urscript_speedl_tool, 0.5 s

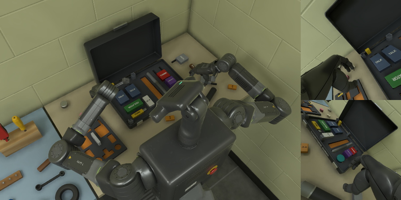R 255 1147 912, 0 100 0, -84 0 54, 54, tips 15 12 125, 24 81 126, 6 82 125, -10 40 66, -22 39 59. L -226 1115 777, 0 100 0, 59 0 -81, 34, tips 15 -22 124, 24 -71 125, 6 -71 125, -10 -40 66, -21 -39 59. Base. Camera 1268, 0 82 57, 100 0 0

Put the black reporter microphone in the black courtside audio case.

speedl(in_tool([0.031, -0.123, 0.120, 0.00, 0.00, 0.00]), a=5) # right
rq_move(110) # right
set_thumb([0.000, 0.000, 0.000]) # right
set_index([0.000, 0.000, 0.000]) # right
set_middle([0.000, 0.000, 0.000]) # right
set_ring([0.000, 0.000, 0.000]) # right
set_little([0.000, 0.000, 0.000]) # right
speedl(in_tool([0.000, 0.003, -0.002, 0.00, 0.00, 0.00]), a=5) # left
rq_move(163) # left
set_thumb([0.000, 0.000, 0.000]) # left
set_index([0.000, 0.000, 0.000]) # left
set_middle([0.000, 0.000, 0.000]) # left
set_ring([0.000, 0.000, 0.000]) # left
set_little([0.000, 0.000, 0.000]) # left
set_base([0.000, 0.000, 0.000])
